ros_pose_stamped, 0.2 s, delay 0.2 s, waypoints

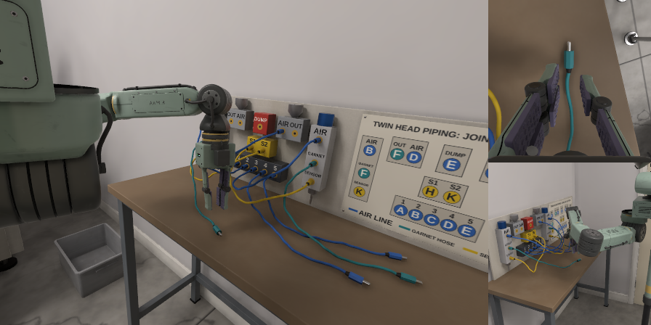R 548 21 81, -5 -11 -99, -94 34 1, 23. Base. Camera 166 -353 353, 76 58 -29, 63 -77 8
pose: {position: {x: 0.5482, y: 0.0214, z: 0.0811}, orientation: {x: 0.573, y: -0.817, z: 0.033, w: 0.051}}
gripper: {position: 0.0234}
base: {forward: 0.0000, left: 0.0000, turn_left: 0.000}

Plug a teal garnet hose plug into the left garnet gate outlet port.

pose: {position: {x: 0.5482, y: 0.0214, z: 0.0711}, orientation: {x: 0.574, y: -0.817, z: 0.036, w: 0.049}}
base: {forward: -0.0004, left: 0.0002, turn_left: 0.001}
